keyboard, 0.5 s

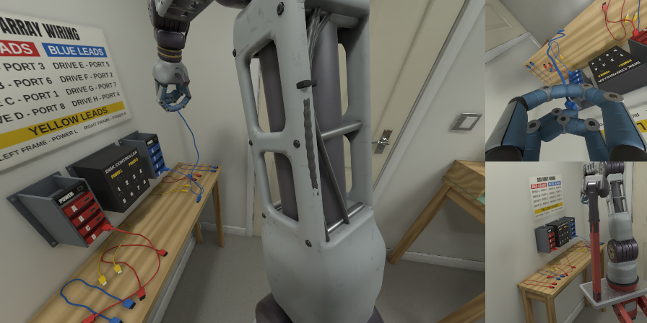R -232 139 580, -24 94 24, -71 0 -71, 0, tips 18 -4 131, 18 5 131, -18 -22 98, -18 9 124. Base. Camera 1414, 0 51 86, 100 0 0

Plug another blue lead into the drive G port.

> a5 r30 s43 e33
